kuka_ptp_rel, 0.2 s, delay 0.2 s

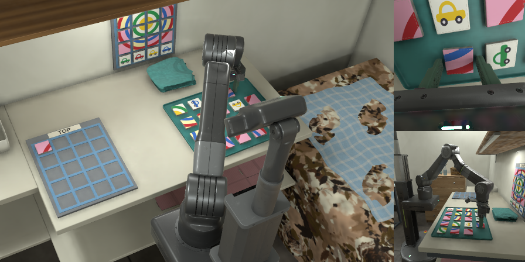R joints 32 63 54 0 63 -29, 584 -408 25, 0 0 -100, 5 100 0, 58. Torso joints 419. Base. Camera -678 526 1473, 57 -37 -74, -47 -88 7

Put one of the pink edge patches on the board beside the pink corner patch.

GRIP(54.6)
